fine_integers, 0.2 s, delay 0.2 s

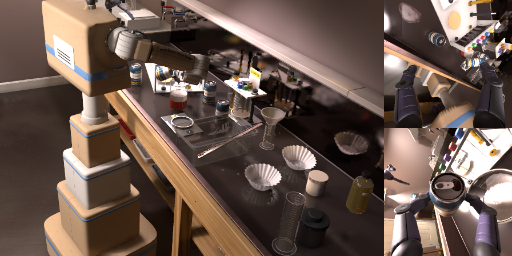R 461 14 200, 28 91 -30, 32 -38 -87, 56, tips 0 -38 146, 0 35 146. L 408 422 354, 17 -50 -85, 54 -67 50, 126, tips 0 74 146, 0 -74 147. Base. Camera -797 -1605 1059, 57 65 -50, 77 -63 7
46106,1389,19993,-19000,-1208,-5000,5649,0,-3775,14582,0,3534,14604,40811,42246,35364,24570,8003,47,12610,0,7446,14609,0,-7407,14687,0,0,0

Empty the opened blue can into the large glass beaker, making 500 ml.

46227,1232,20296,-18271,-466,-4226,4198,0,-1573,14092,0,265,13628,40816,42243,35368,24583,8004,57,12610,0,7456,14602,0,-7373,14700,3,7,1
